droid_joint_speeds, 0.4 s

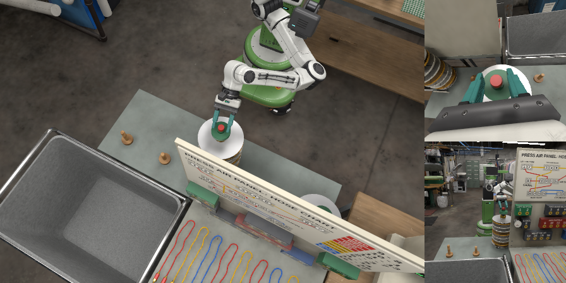R joints -58 79 66 115 -46 -86 127, 906 55 400, 78 10 -62, 13 -99 0, 49. Torso joints 411. Base. Camera 1382 263 1548, -33 -17 -93, -44 90 -1

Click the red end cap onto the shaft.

[-0.01, 0.02, -0.02, 0.04, -0.03, -0.04, -0.02, 0.47, 0.000, 0.000, 0.000, 0.000]
